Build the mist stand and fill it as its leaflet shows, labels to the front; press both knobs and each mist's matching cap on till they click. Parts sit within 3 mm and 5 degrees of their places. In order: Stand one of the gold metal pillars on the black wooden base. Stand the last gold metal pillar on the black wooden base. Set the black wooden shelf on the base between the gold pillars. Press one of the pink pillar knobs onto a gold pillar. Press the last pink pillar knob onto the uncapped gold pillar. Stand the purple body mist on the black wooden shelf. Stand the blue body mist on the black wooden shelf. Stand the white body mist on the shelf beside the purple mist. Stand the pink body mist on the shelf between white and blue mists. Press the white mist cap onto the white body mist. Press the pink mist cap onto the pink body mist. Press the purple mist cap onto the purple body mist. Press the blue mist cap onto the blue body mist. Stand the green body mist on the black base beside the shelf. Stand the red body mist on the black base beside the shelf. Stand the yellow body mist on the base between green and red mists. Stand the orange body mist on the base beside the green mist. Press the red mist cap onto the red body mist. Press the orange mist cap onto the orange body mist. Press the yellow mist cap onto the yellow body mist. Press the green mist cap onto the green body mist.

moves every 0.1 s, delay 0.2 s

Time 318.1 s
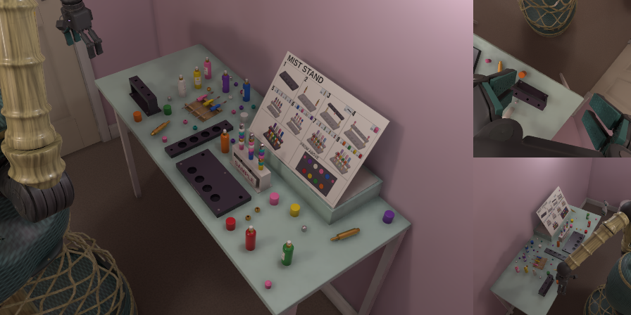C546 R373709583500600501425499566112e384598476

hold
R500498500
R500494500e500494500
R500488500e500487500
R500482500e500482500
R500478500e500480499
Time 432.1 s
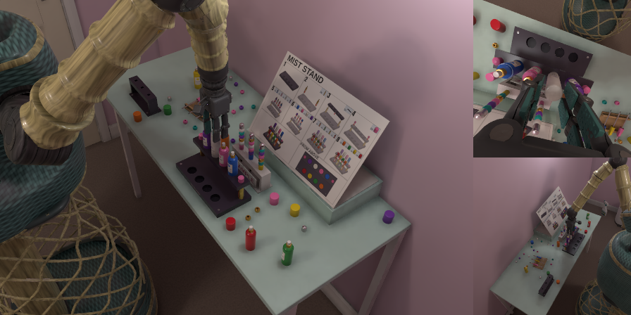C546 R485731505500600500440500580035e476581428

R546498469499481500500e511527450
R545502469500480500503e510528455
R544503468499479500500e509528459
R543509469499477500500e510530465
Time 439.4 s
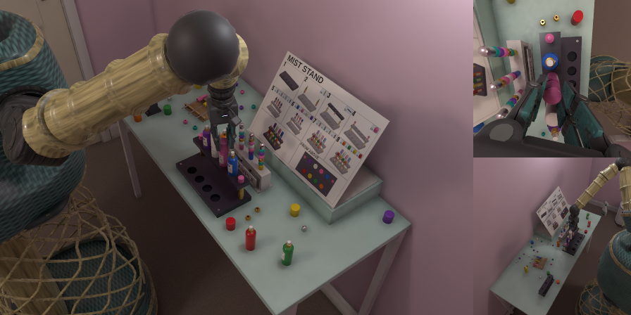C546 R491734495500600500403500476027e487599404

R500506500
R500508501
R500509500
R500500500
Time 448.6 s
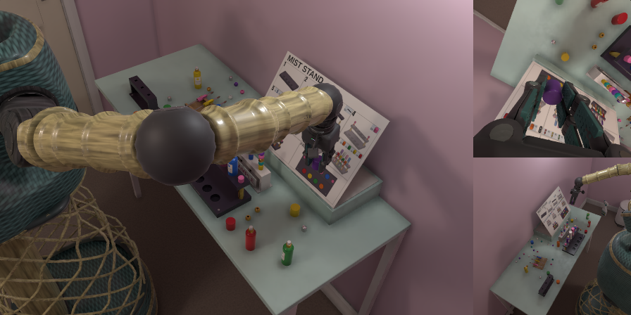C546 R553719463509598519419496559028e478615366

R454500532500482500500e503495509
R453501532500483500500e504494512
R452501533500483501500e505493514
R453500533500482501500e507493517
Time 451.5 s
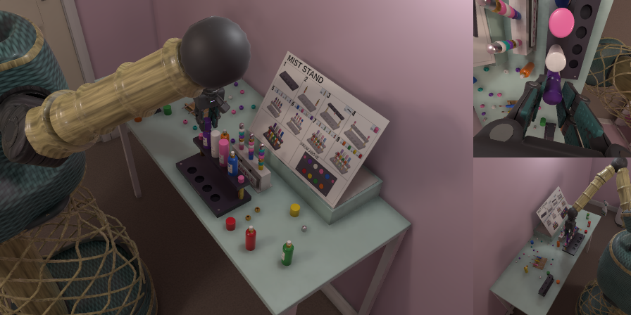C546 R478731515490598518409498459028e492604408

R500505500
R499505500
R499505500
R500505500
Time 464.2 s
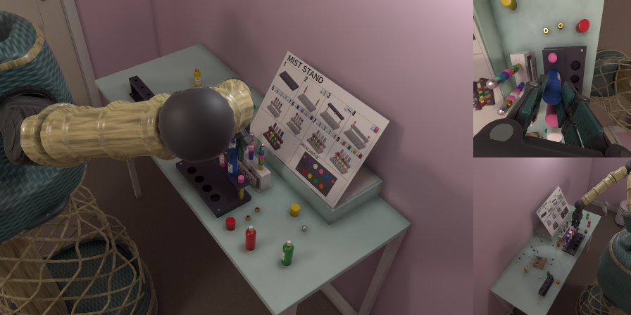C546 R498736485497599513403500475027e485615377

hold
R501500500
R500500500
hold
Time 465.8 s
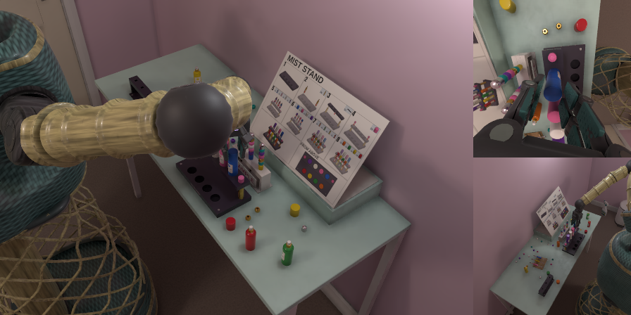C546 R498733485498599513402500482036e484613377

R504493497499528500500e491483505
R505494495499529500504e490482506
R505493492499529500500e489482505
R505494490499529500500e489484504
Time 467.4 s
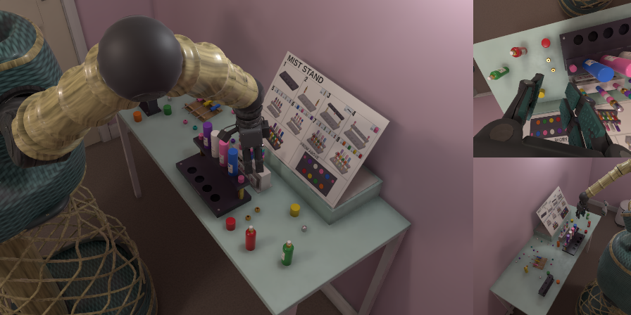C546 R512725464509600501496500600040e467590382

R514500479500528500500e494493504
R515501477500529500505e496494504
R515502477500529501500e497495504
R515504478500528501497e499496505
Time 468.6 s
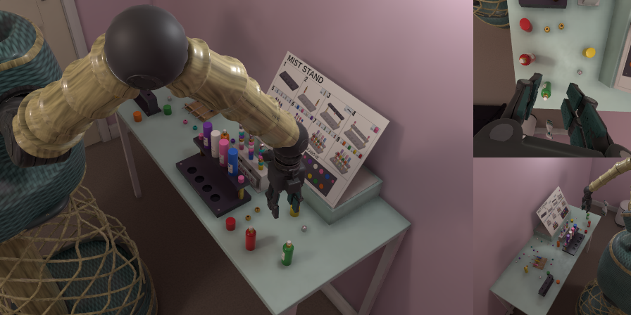C546 R532738434501600498596500529045e469588387

R500519499
R499504501500500500504
hold
hold
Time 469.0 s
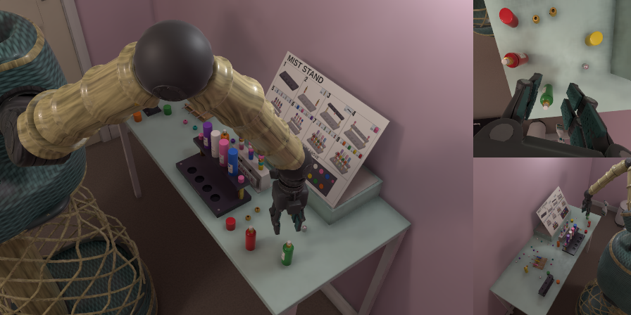C546 R534750432500600500598500518045e477595389

R500500500500500499497
hold
R499499501500500500500
R499499501
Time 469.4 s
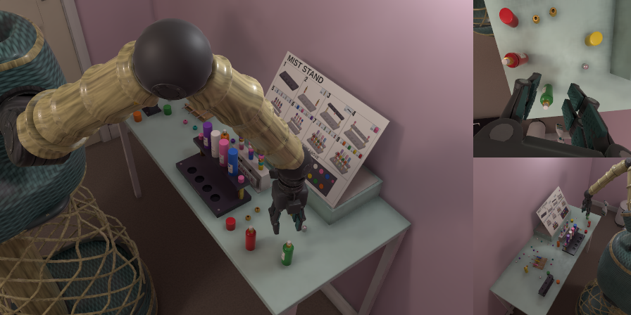C546 R534750432500600500598500518045e477595390

hold
hold
R500501499
R501509493500499500503e504508494
R502518487500498500495e508514491
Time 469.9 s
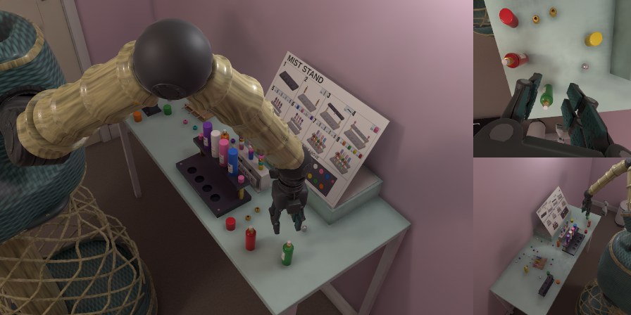C546 R534750432500600500598500518046e477595390

R503524483500498500500e509516492
R504524483500498500490e509516493
R502521485e508515493
R501517487500499499500
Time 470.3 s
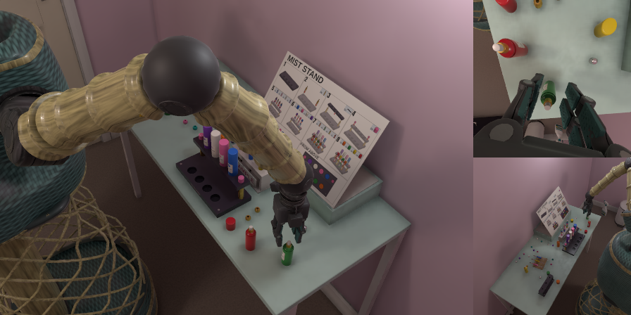C546 R535758426500600500598500520038e480600387

R501510492500499499500
hold
hold
R499498501500500500461
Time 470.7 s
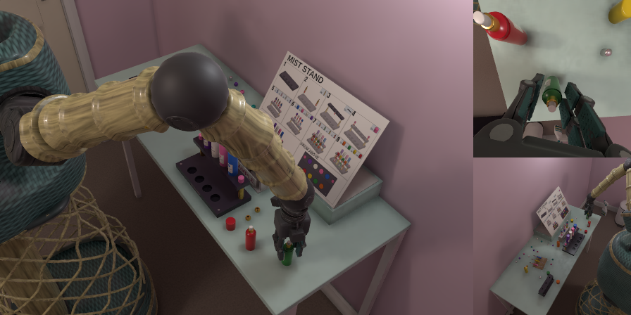C546 R536765421500600500598500522038e483605384

hold
hold
hold
hold
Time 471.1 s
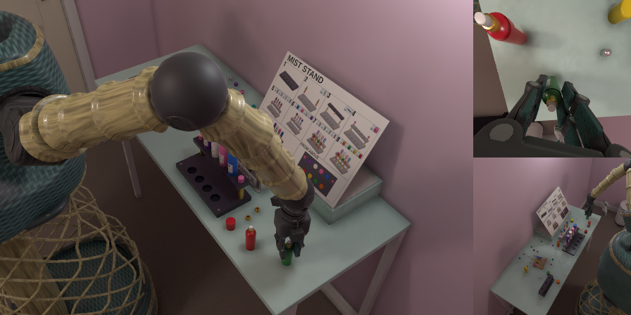C546 R535765421500600500598500522027e483605384

hold
R499483501500498500500
R498465502500496500500e479481489
R493454507500495500500e473476488
R488452512499493500500e472475491
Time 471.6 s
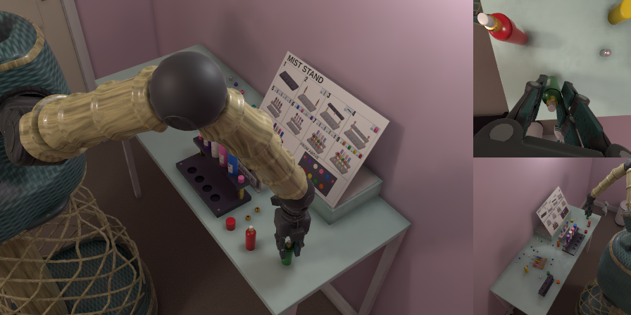C546 R535762421500600500597500523027e481603383

R483456519499492500500e473475497
R478463525500492501500e477471513
R473470529500493501500e481468526
R469475534500493501500e484472524
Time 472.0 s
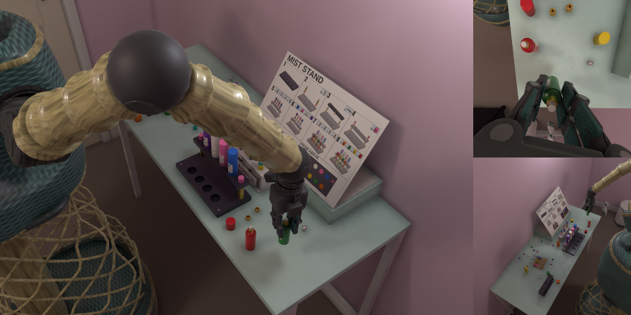C546 R531742426501600500594499533027e469592380

R467483536500493501500e488480520
R466489537500494500500e491484520
R466494538500494500500
R465496539501494501500
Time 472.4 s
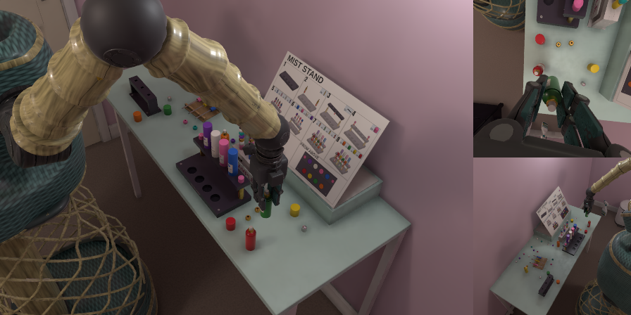C546 R518731440500600500590500543027e461580391

R464498539501495501500e499489527
R464500538500495501500e500490529
R465500538501494500500e499491532
R465501539501494500500e499491534
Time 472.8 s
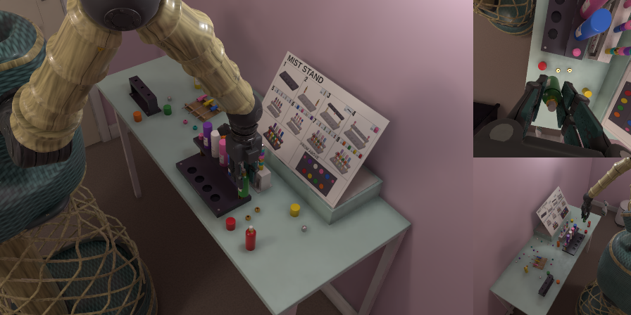C546 R503729457500600500587500550027e459573404

R465504539501494501500e501494537
R466509537501493501500e503497542
R472521531501493501500e510502552
R477534525501492501500e517509565
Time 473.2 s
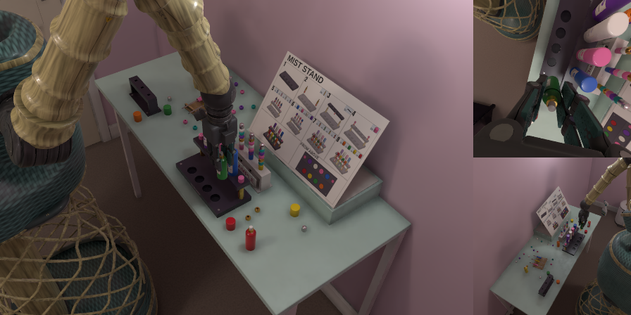C546 R488730474501600499582500558027e459568421

R484544518501493501500e520518574
R490547511501494500500e517523577
R495540505501496500500
R498530501500498500500
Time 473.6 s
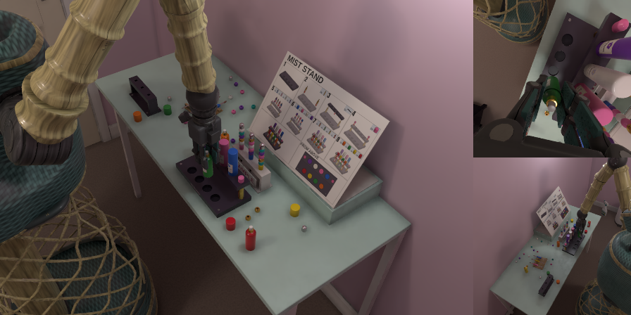C546 R478743485500600500575500566027e464572450

R499516500500499500500
hold
hold
R500500499
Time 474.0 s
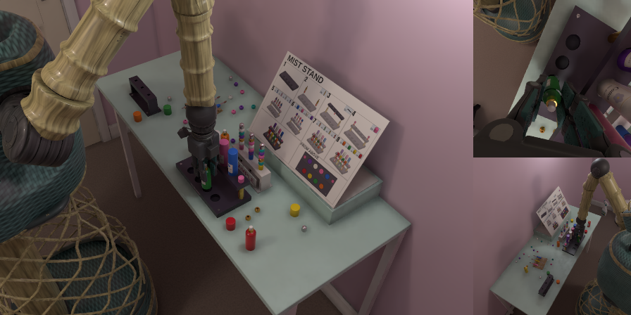C546 R477757486500600500572500569027e468580472

hold
hold
R500500500
hold
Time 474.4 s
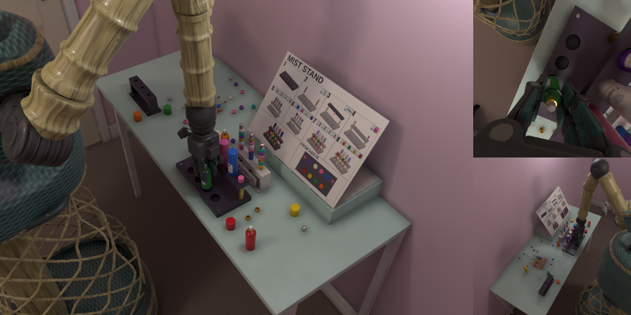C546 R477757486500600500572500569027e468580472

hold
R500500500
hold
hold
R500501500
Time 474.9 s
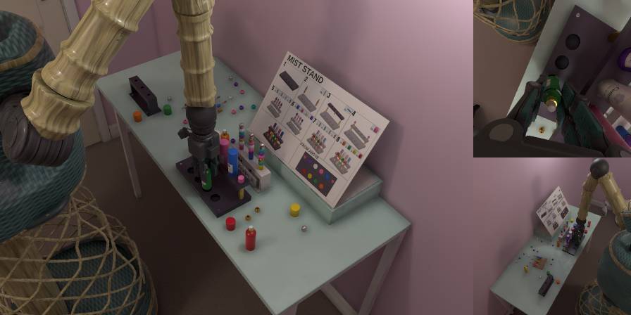C546 R477757486500600500572500569027e468580472

R500503500
R500504501
R500505501
R500505501
R499504500
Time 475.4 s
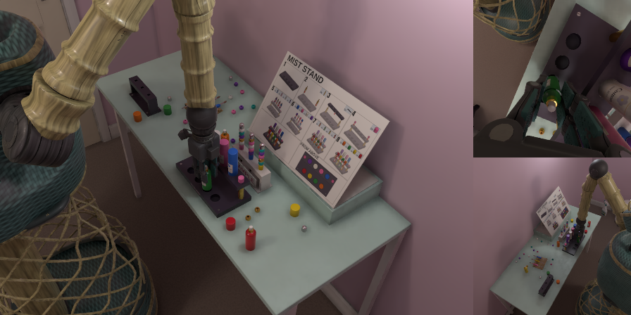C546 R477758486500600500572500569027e469581474

R499504500
R499505500
R500505500
R500505500
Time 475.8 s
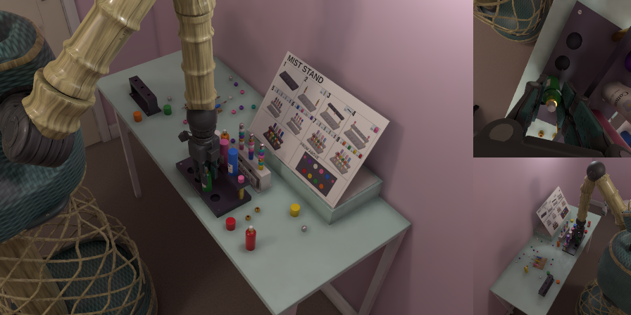C546 R477760486500600500572500569027e469583478

R500504500
R499504500
R500500500
hold
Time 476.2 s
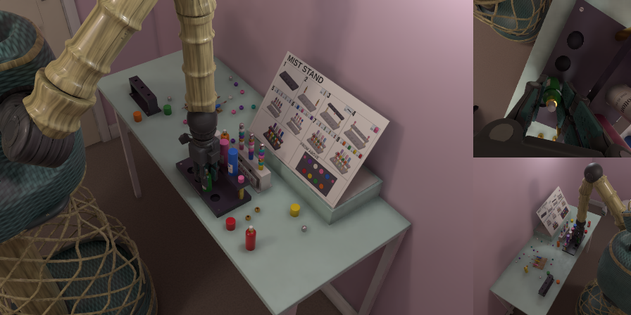C546 R477763486500600500572500569027e469585482

R500500500
hold
hold
hold
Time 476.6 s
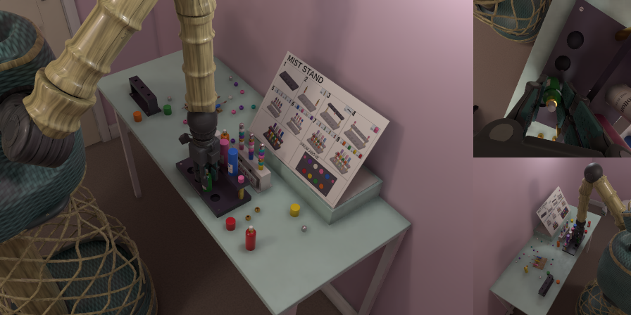C546 R477763486500600500572500569027e469585482

R500500500500500500515
R500500500500500500507
hold
hold
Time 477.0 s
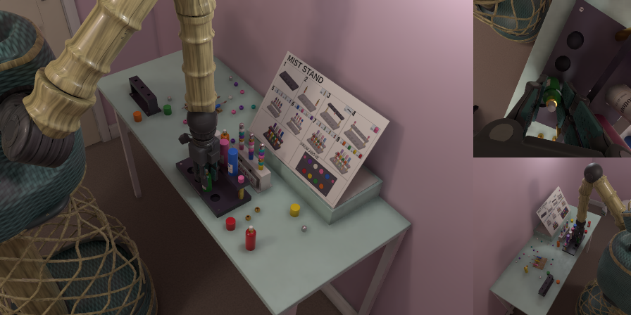C546 R477763486500600500572500569028e469585482

R499497500
R500482500
R501464499500501500500
R502452495500501500505e491467414
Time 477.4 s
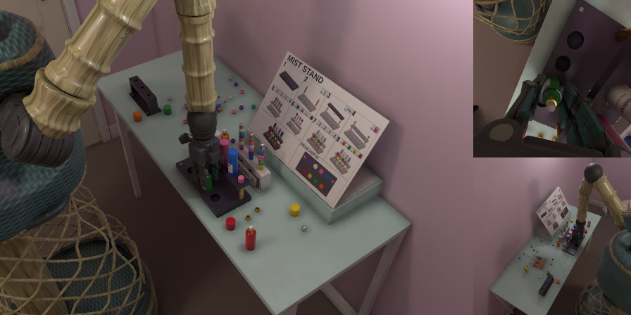C546 R477762486500600500572500569034e469585482

R505450489e488472406
R513459479500500500500e489483409
R520473467500501500500e493494419
R526486457e497502430
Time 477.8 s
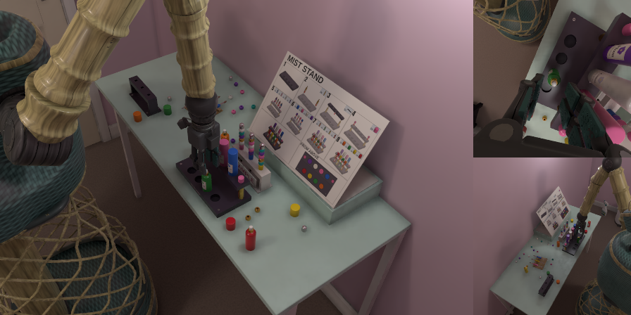C546 R478743484500600500573500569039e464572448

R528496452500501500503e500508441
R528501452499501500500e500511449
R528504453e500512455
R528511453e504514465
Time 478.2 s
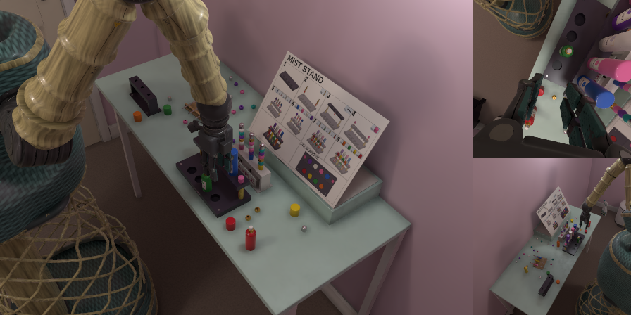C546 R488736466500600501573499568042e463572416

R526520457499501500504e511516477
R519528468e519516496
R511531481e523514513
R505521492e517508516
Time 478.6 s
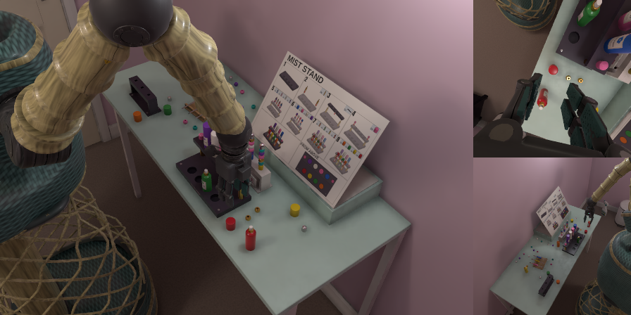C546 R500741447499600501574500567046e464579397

Re506502510
hold
hold
R505510495500501499503e508506503
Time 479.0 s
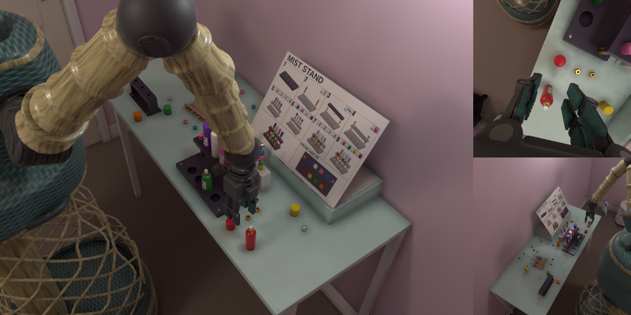C546 R503750442499600500574500567046e471584400

R510521490500502499495e516513504
R512525487500503500500e519517504
R513524487500502500490e519517504
R511521489500502500500e517516503
